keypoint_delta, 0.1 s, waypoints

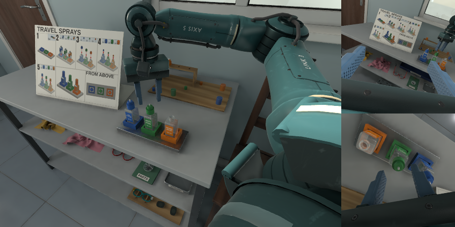R -64 283 408, -1 100 0, -95 0 -30, 44. L -441 148 -56, 6 7 100, 100 -3 -6, 110. Base. Head -41 40. Camera 431, 0 64 77, 100 0 0

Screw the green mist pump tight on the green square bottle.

R498532502501500499502500497 L500500500 B500500500 E501500
